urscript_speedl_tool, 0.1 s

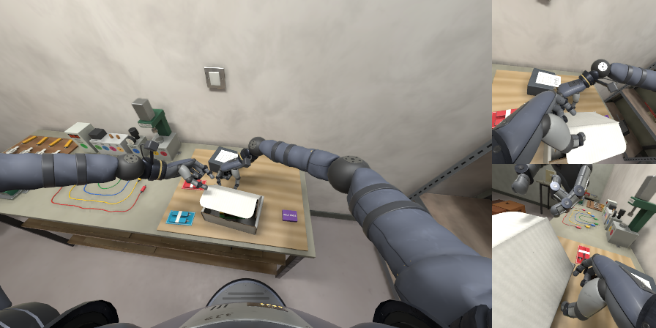R -80 595 400, -11 93 -36, -97 -1 25, 36, tips 15 12 124, 15 82 126, 6 43 74, -10 41 66, -21 39 59. L -130 453 322, 78 53 -32, -23 -23 -94, 23, tips 15 -20 124, 15 -73 126, 7 -43 74, -10 -40 66, -21 -39 60. Base. Head 0 49. Camera 685, 0 75 66, 100 0 0

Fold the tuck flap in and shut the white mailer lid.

speedl(in_tool([0.010, -0.005, 0.003, -0.01, 0.00, 0.04]), a=5) # right
rq_move(158) # right
set_thumb([0.000, 0.000, 0.000]) # right
set_index([0.000, 0.000, 0.000]) # right
set_middle([0.000, 0.000, 0.000]) # right
set_ring([0.000, 0.000, 0.000]) # right
set_little([0.000, 0.000, 0.000]) # right
speedl(in_tool([-0.065, 0.020, 0.037, -0.01, 0.00, 0.12]), a=5) # left
rq_move(196) # left
set_thumb([0.000, 0.000, 0.000]) # left
set_index([0.000, 0.000, 0.000]) # left
set_middle([0.000, 0.000, 0.000]) # left
set_ring([0.000, 0.000, 0.000]) # left
set_little([0.000, 0.000, 0.000]) # left
set_base([0.000, 0.000, 0.00])
set_head([0.00, 0.00])
